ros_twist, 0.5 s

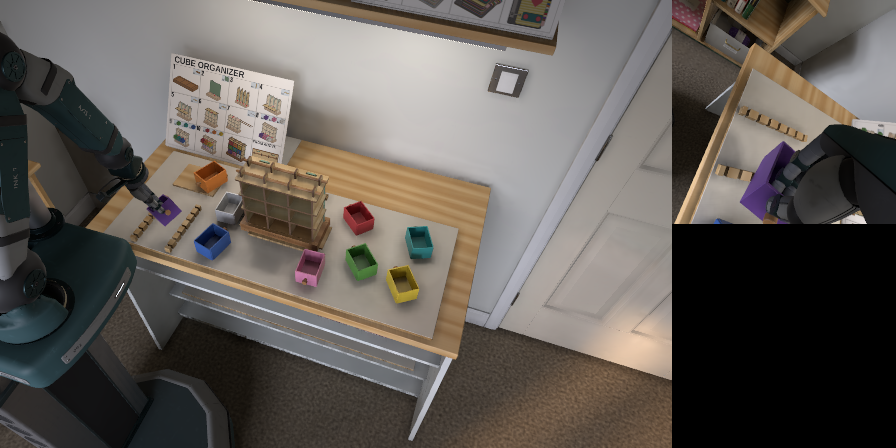R 41 396 167, 51 1 -86, -73 53 -43, 0, tips 14 41 123, 20 54 125, 5 55 124. Base. Camera 696 -276 1108, -17 62 -76, 95 30 3

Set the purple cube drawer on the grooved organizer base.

twist: {linear: {x: -0.003, y: -0.001, z: -0.001}, angular: {x: 0.00, y: 0.00, z: 0.00}}
gripper: {position: 0.000}
thumb: {thumb_x: -0.001, thumb_y: -0.001, thumb_z: 0.002}
index: {index_x: 0.000, index_y: 0.000, index_z: 0.000}
middle: {middle_x: 0.000, middle_y: 0.000, middle_z: 0.000}
cmd_vel: {linear: {x: 0.035, y: -0.002}, angular: {z: -0.074}}
